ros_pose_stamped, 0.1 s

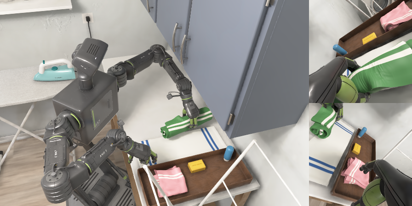R 367 -84 166, 0 0 -100, 82 57 0, 94, tips 15 -7 124, 24 102 125, 7 102 126, -10 40 66, -22 39 60. L 444 302 97, -2 -1 -100, -86 51 1, 41, tips 16 -18 124, 23 -74 125, 6 -75 125, -10 -43 56, -22 -42 51. Base. Camera 735 -733 1228, -32 66 -68, 88 47 4
right_pose: {position: {x: 0.3670, y: -0.0839, z: 0.1662}, orientation: {x: -0.465, y: -0.885, z: 0.000, w: 0.001}}
right_gripper: {position: 0.0941}
right_thumb: {thumb_x: 0.0149, thumb_y: -0.0074, thumb_z: 0.1244}
right_index: {index_x: 0.0238, index_y: 0.1017, index_z: 0.1254}
right_middle: {middle_x: 0.0066, middle_y: 0.1017, middle_z: 0.1256}
right_ring: {ring_x: -0.0099, ring_y: 0.0401, ring_z: 0.0662}
right_little: {little_x: -0.0215, little_y: 0.0389, little_z: 0.0596}
left_pose: {position: {x: 0.4443, y: 0.3024, z: 0.0968}, orientation: {x: 0.495, y: -0.869, z: -0.002, w: 0.009}}
left_gripper: {position: 0.0414}
left_thumb: {thumb_x: 0.0162, thumb_y: -0.0183, thumb_z: 0.1243}
left_index: {index_x: 0.0231, index_y: -0.0742, index_z: 0.1251}
left_middle: {middle_x: 0.0058, middle_y: -0.0752, middle_z: 0.1250}
left_ring: {ring_x: -0.0098, ring_y: -0.0427, ring_z: 0.0560}
left_little: {little_x: -0.0222, little_y: -0.0421, little_z: 0.0507}
base: {forward: 0.0000, left: 0.0000, turn_left: 0.000}

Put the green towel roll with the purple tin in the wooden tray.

right_pose: {position: {x: 0.3668, y: -0.0840, z: 0.1663}, orientation: {x: -0.465, y: -0.885, z: -0.001, w: 0.001}}
right_gripper: {position: 0.0942}
right_thumb: {thumb_x: 0.0148, thumb_y: -0.0075, thumb_z: 0.1243}
right_index: {index_x: 0.0237, index_y: 0.1018, index_z: 0.1253}
right_middle: {middle_x: 0.0066, middle_y: 0.1015, middle_z: 0.1256}
right_ring: {ring_x: -0.0099, ring_y: 0.0402, ring_z: 0.0659}
right_little: {little_x: -0.0213, little_y: 0.0388, little_z: 0.0597}
left_pose: {position: {x: 0.4836, y: 0.2541, z: 0.1054}, orientation: {x: 0.469, y: -0.883, z: -0.004, w: 0.006}}
left_gripper: {position: 0.0265}
left_thumb: {thumb_x: 0.0167, thumb_y: -0.0455, thumb_z: 0.1171}
left_index: {index_x: 0.0220, index_y: -0.0608, index_z: 0.1222}
left_middle: {middle_x: 0.0058, middle_y: -0.0622, middle_z: 0.1214}
left_ring: {ring_x: -0.0099, ring_y: -0.0424, ring_z: 0.0563}
left_little: {little_x: -0.0219, little_y: -0.0421, little_z: 0.0506}
base: {forward: -0.0002, left: 0.0002, turn_left: 0.000}
